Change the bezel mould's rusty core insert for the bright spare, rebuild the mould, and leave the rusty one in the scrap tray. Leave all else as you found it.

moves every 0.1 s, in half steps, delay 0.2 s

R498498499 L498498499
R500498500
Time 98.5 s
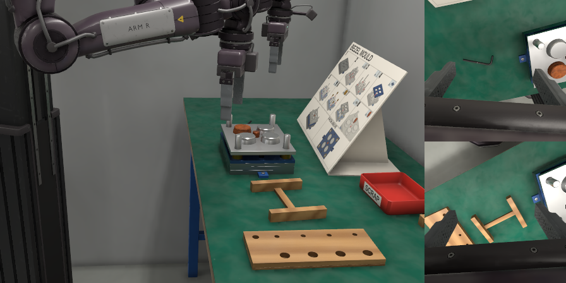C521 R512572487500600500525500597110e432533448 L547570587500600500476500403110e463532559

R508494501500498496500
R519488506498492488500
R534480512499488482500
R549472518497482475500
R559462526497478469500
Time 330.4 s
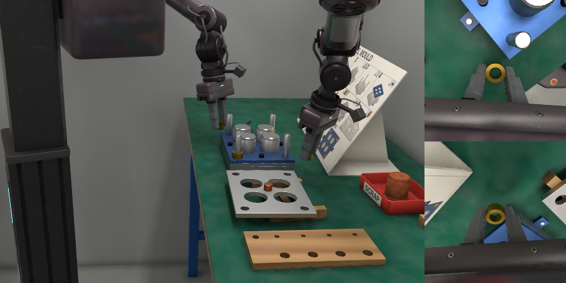C521 R562604520485598512437500422026e553500447 L509604570516598487437500422026e441506618

R437460511 L527458448
R440486510 L527482448e559496487
R458498507 L519496463e546498488
R476502501 L510500480
L501500492
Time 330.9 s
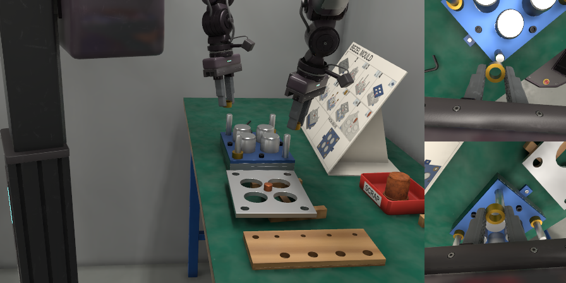C521 R551591523485598512437500422026e553496445 L514591561515598488437500422026e451503616

hold
hold
hold
hold
hold
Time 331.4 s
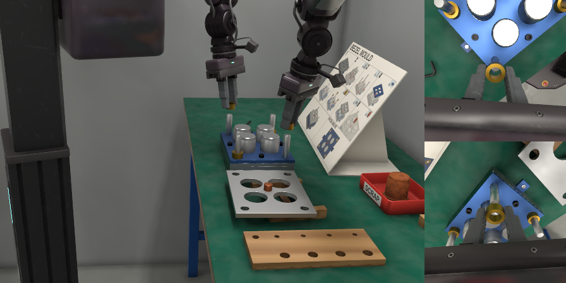C521 R549591523485598512437500422026e553496445 L515591559515598487437500422026e452503616

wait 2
R501508498 L496508499
R501518498 L496516499
R499522497 L498520499
R498524499 L498522499
R498532499 L499532497
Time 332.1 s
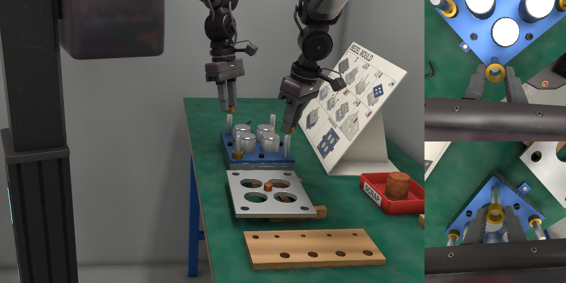C521 R549595523485598512437500422026e553498446 L515594559515598487437500422026e452505616

R499542497 L499542497
R499550497e498524516 L498550499
R498550499e497522518 L498550499
R499540497 L498540499
R499524497 L498526499
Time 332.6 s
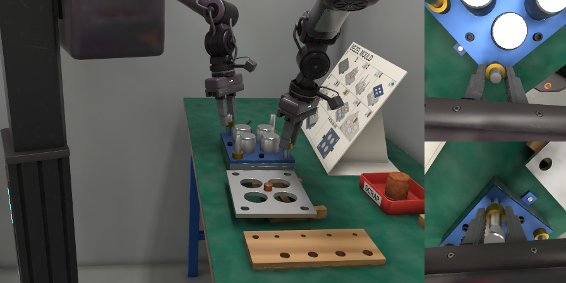C521 R549607523485598512437500422026e553504449 L515606559515598487437500422026e453510615

R499510497 L498512499
hold
hold
hold
hold
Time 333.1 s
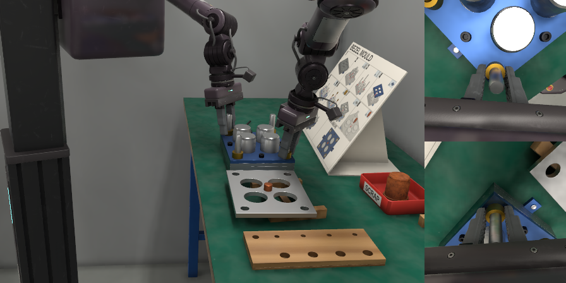C521 R549610523485598512437500422026e553505449 L515610559515598487437500422026e454512614

R499500497500500500514 L498498499502500501514
hold
hold
hold
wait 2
R498492499 L499494497
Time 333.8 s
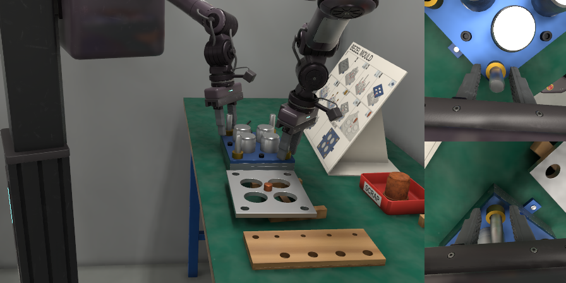C521 R549610523484598512437500422040e553506449 L515610560515598488437500422040e454512614

R498482499 L499484497
R498464499 L499464497
R498442499 L499440497e494472509
R498426499 L498426499e497460507
R498420499499500497500 L498422499
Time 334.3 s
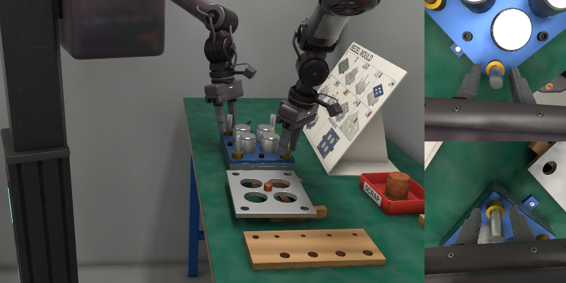C521 R549605523485598512437500422040e553502448 L515605559515598488437500422040e453509615

R499440497493500491540 L497440501505500509540
R498474499485500483500 L493472506514500519500
R499498502482500480500 L494496509517502522500e569478474
R499506502488500482500 L496506509514502519500e560476474
R498506499494500489500 L496506505511500511500e537486483
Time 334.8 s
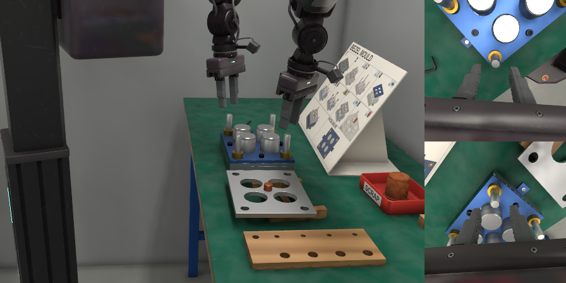C521 R549591523493600505437500422043e553494452 L514590560507600495437500423045e461501613

hold
R497498497498500499500
L498500499
hold
hold
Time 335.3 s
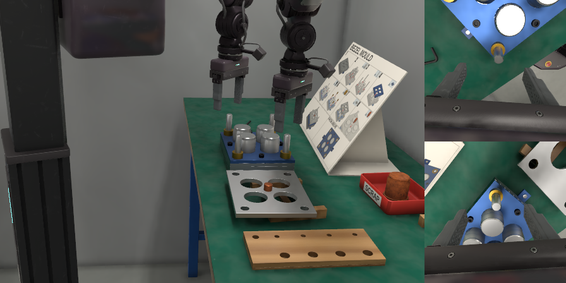C521 R549592523500600500437500422080e552493456 L514592562500600501436501423080e465499611

L499498497
hold
hold
hold
hold
hold
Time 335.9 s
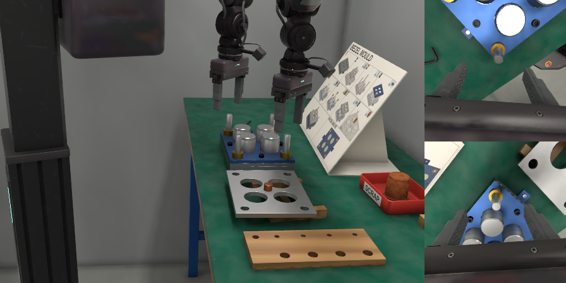C521 R549592523500600500437500422080e552493456 L514592562500600501436501423080e465499611

L498500499
hold
L498500499
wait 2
B499497500
B495489499
B489477498
B484465497
B480455497
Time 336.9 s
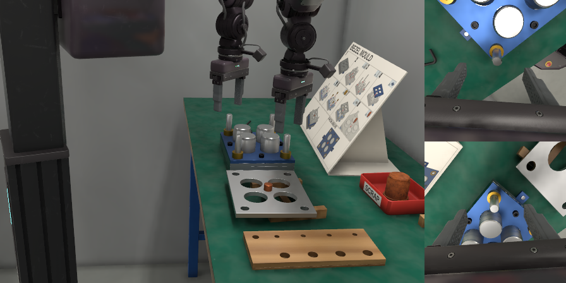C521 R549592519500600499437499422080e552493450 L514592558500600500436500423080e465499605

B476448496
B474444496
B474444496
B475446496
B477451496
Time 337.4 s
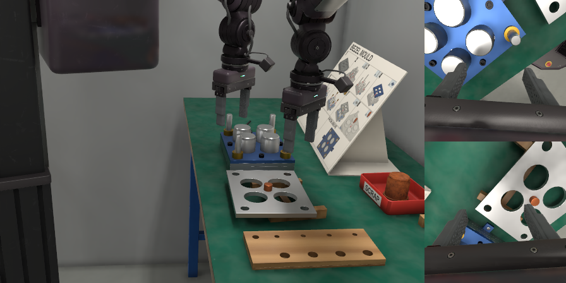C521 R550592485500600500436500423080e552493417 L515592524500600501435501424080e468499574

B481458497
B485467497
B490478498
B496491499
hold
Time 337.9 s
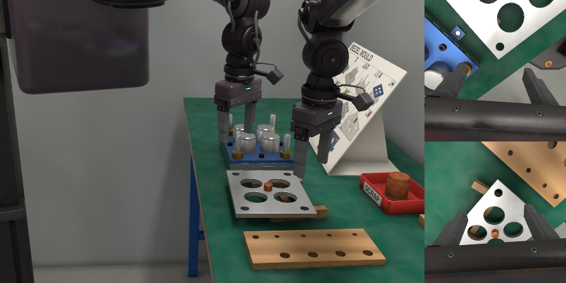C521 R551592460500600500435500424080e552493393 L517592499500600501434501425080e469499550

hold
hold
L499496493500500500500
hold
hold
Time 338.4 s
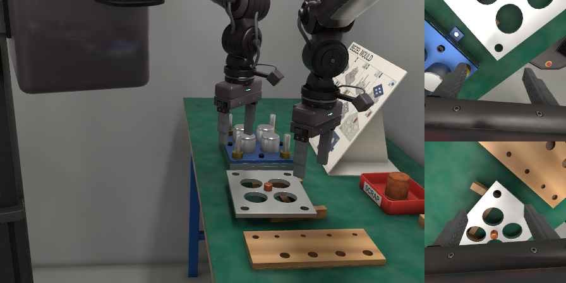C521 R551592461500600499435500424080e552493393 L516592501500600500434500425080e469499550

L498500499
hold
hold
R499512497 L499512497e511496494
R498528495 L499528493e514492493
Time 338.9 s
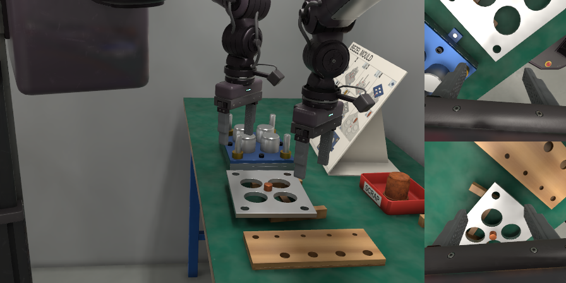C521 R551592461500600500435500424080e552493393 L516592500500600500434500425080e469499550

R498554495 L500550494e514512491
R500572496 L501570498
R499576497 L498576499
R498566499 L498566499
R496546499 L498546499
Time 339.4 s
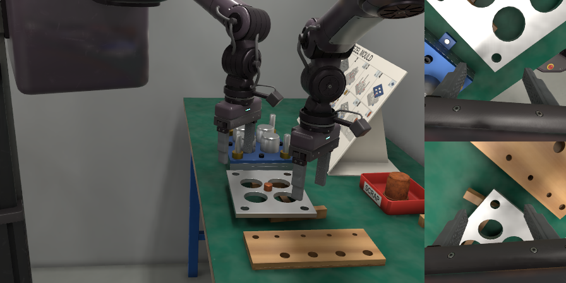C521 R551607460500600499435499424080e551502395 L517607500500600500434500425080e472504548

R496530499500500500489 L497530497501500498489
R493512506502498501500 L504514491499500497500
R487502512503498503500 L510502485497498497500
R485498516505498504500 L515498480495496496500
R482498519505496504500 L515498478496496494500
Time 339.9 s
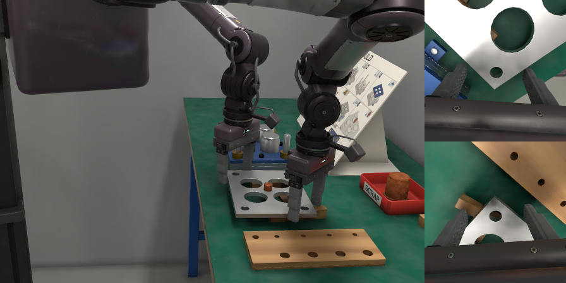C521 R550615461499600500435499424080e550507398 L517615498501600500435500424080e474509546

R478498523 L518496477
L520494478
R476490523 L520488478
R476480523 L520478478
R476460523 L520458478
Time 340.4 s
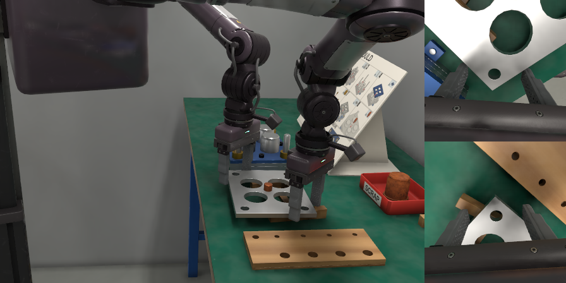C521 R550615461500600499436499423075e550507398 L517615498500600500436500423076e474509546

R477440521508498507500 L520438478
R477428521e504462495 L519426475
R477424521 L519422475
R478424523 L520422478
R478428523 L522424478
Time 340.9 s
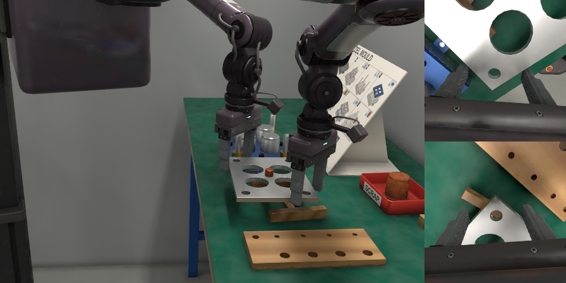C521 R550603461500600499436499423075e551499396 L517603498499600501436500423076e473503548

R478440523 L522436478
R478454522 L520452478
R477472521 L520470476
R478482522 L520480478
L520484478
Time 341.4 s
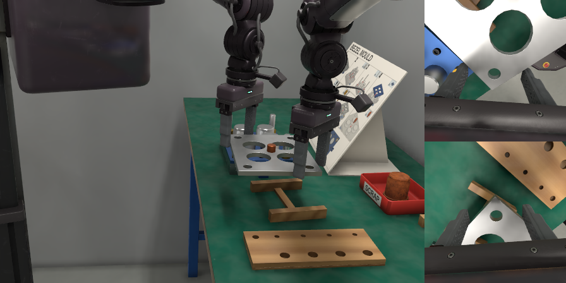C521 R550592461500600499436499423075e552494394 L517592498499600501436500423075e471498549

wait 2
B503506500
B508518501
B515530503
B520540504
B523549505
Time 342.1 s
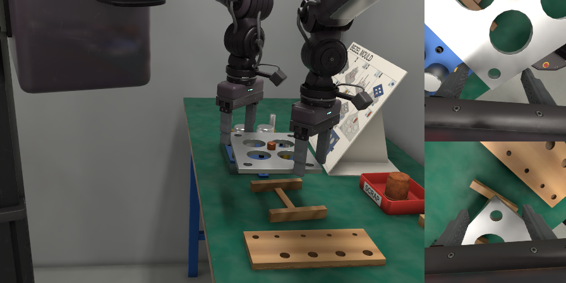C521 R550591465500600499436499423075e552494402 L517591502499600502436501423075e471498557

B525554505
B527555505
B526554505
B524550504
B521543504
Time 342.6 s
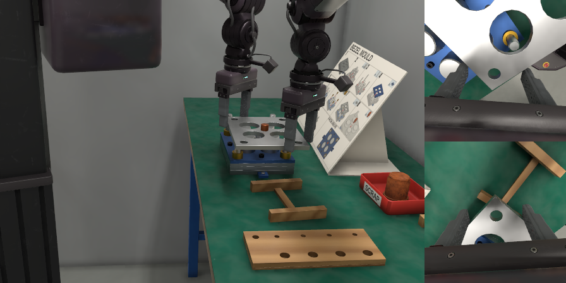C521 R550592500500600498438499422075e553494436 L516592537499600500438500422075e469498589

B516534503
B511523502
B505511501
hold
hold
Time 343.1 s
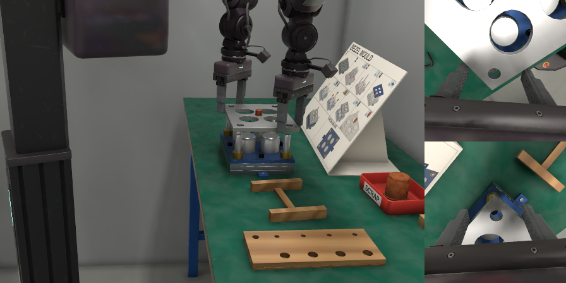C521 R550592523500600498439498421075e554494455 L515592559499600500439500421075e468498608

hold
hold
hold
R476488527
hold
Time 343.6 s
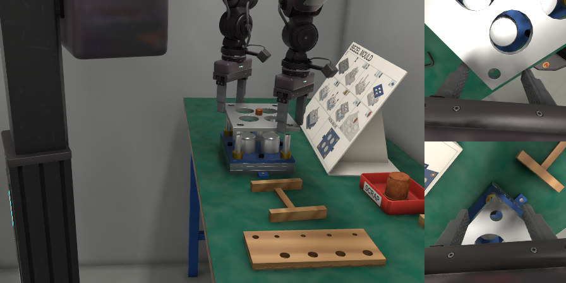C521 R550592521500600499439499421075e554494455 L515592558499600501439500421075e468498607

hold
hold
hold
hold
R477494525 L519492480
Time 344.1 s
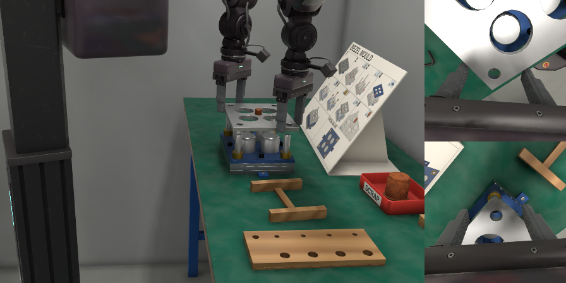C521 R550592522500600499439499421075e554494455 L515592558499600501439500421075e468498607

R474500526 L518498481
R474502526 L518500481
R477500525 L518498481
R478496523
L520488478
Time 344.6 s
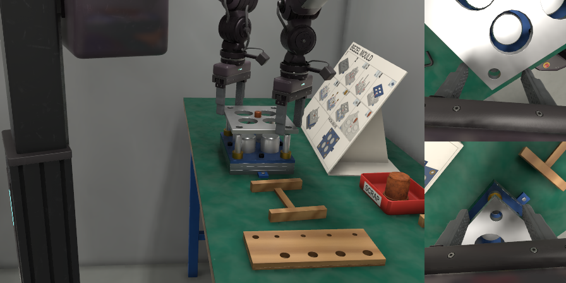C521 R549594523500600498439499421075e553495456 L515595559499600501439500421075e467500608

hold
R477486521508498507500
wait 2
R476490523 L520488478
R476492523 L520490478
R477496521 L520492478
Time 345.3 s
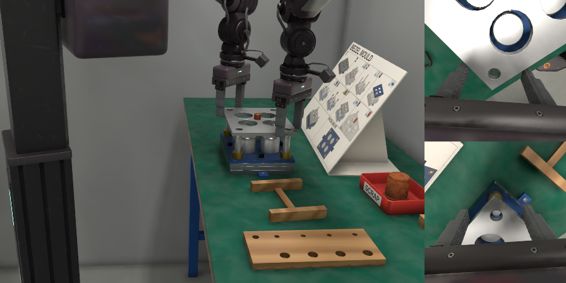C521 R549595523500600498439499421075e553496456 L515596559499600501439500421075e467500608

R477496521 L520494478
R477496521 L520494476
R478494522 L520492478
hold
R477488521
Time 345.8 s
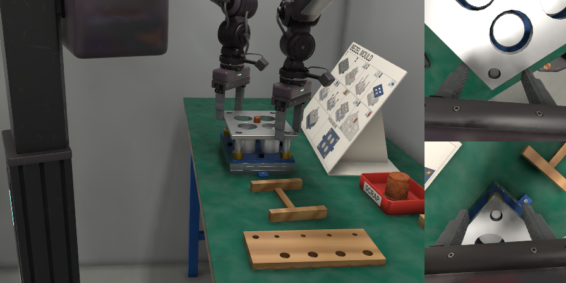C521 R549598523500600499439499421075e553497457 L515598559499600501439500421075e468501607

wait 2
R478492522 L520490478
R478500522 L520496478
R477508521 L520506478
R477512521 L520510476
R477514521 L520512478495500491500
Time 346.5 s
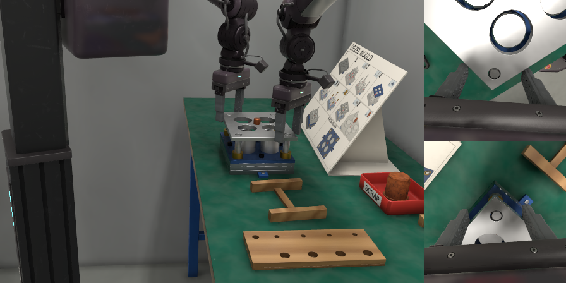C521 R549599523500600499439499421075e553499457 L515600559499600501439500421075e468503607

R478514522 L522512478
R477512521 L520510478
R477508521 L520506478
R476504523 L520502478
R477500521 L520498478
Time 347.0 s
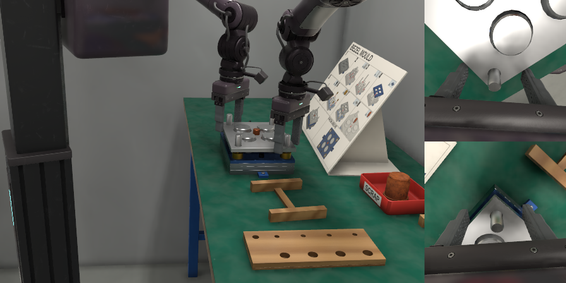C521 R549607523500600498439498421075e553503458 L515607559499600501439500421075e469506606

R477500521 L520500478
hold
hold
R484500513507500505510 L514498486494502493510
R490498504506500502508 L507496492496504494508
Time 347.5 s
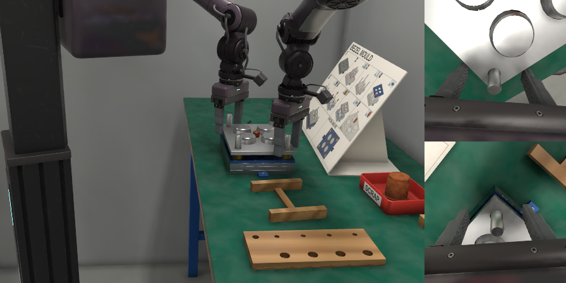C521 R549607523500600499439499421075e553503459 L515607559500600501439500421075e469507606

R497496497504502501500 L500496500499504497500
R500492489502504501500 L494492504500504500500
R505482487 L489480506
R501466492 L493464501e497480503
R499440497500500500500 L496440499e496468505
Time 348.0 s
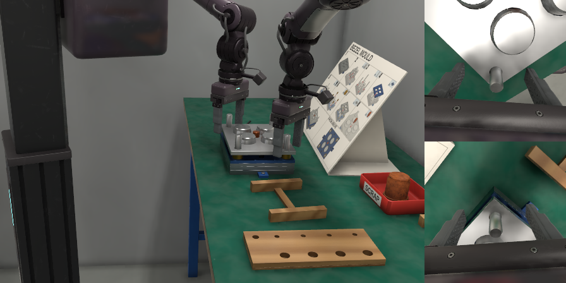C521 R550606522500600500438500422083e553502456 L514606560500600501437500422083e467506607

R501418496500500500517 L497418501500500500517e493450508
R513414484e503446477 L484414513e480434511
R524424473e500436474 L471426523e466434514
R526448472e498450478 L471450525e465450512
R520472478 L477472519e473466509
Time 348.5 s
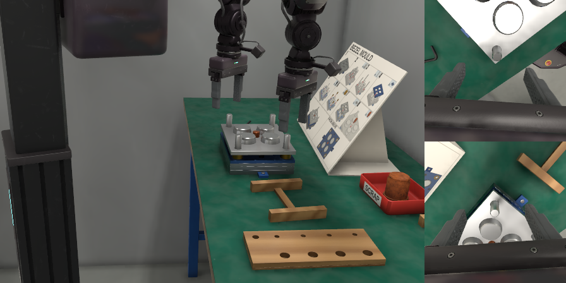C521 R553586519500600500438500422097e554489450 L511587563500600501437501422083e462491610

R512490487 L487488510e491482501
hold
hold
hold
hold
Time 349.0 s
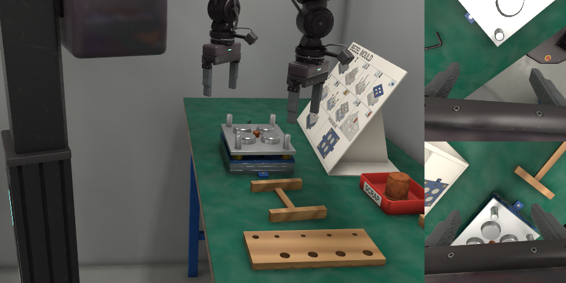C521 R556583516500600500438500422100e554486447 L508583566500600500437500422100e458486612

hold
hold
hold
hold
hold
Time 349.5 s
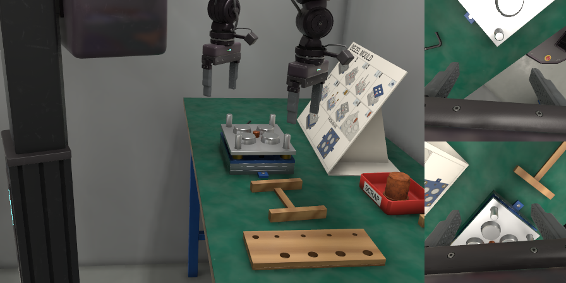C521 R556583516500600500438500422100e554486447 L508583566500600500437500422100e458486612

hold
hold
hold
hold
hold
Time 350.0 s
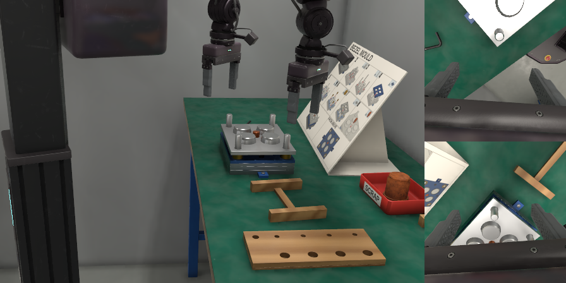C521 R556583516500600500438500422100e554486447 L508583566500600500437500422100e458487612

done
